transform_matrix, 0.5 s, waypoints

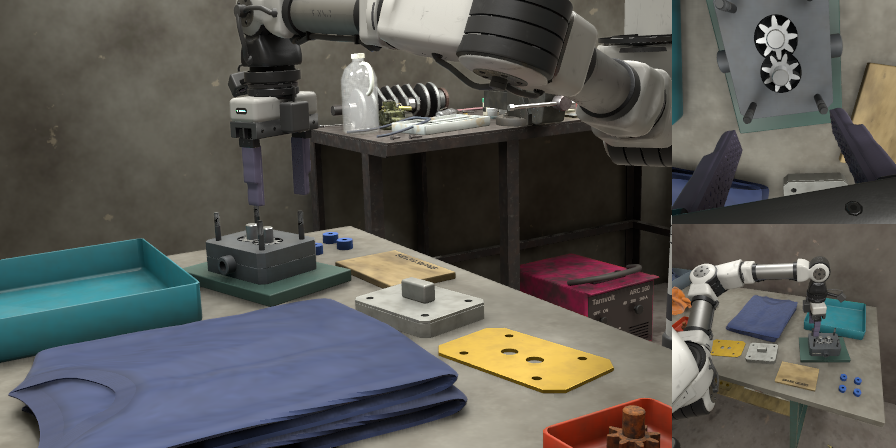R 709 -39 132, 1 -1 -100, -70 -71 0, 72. Base. Camera 696 1056 328, -5 -97 -22, -100 6 -6
matrix: 0.714 -0.700 0.012 0.709 -0.700 -0.714 -0.007 -0.039 0.013 -0.004 -1.000 0.132; gripper: 0.072
base: 0.000 0.000 0.000

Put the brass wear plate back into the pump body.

matrix: 0.650 -0.760 0.010 0.592 -0.760 -0.650 -0.001 0.111 0.007 -0.007 -1.000 0.136; gripper: 0.110
